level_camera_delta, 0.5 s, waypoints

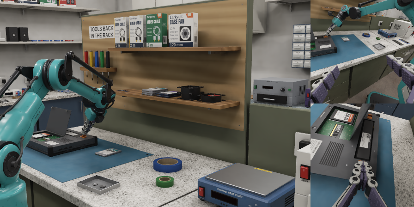R -337 394 1658, -48 74 48, 71 0 71, 0. L -698 271 1277, 93 33 15, 27 -36 -89, 116. Camera 471, 0 16 99, 100 1 0

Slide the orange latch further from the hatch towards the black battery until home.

R504509497500500500501 L500500501
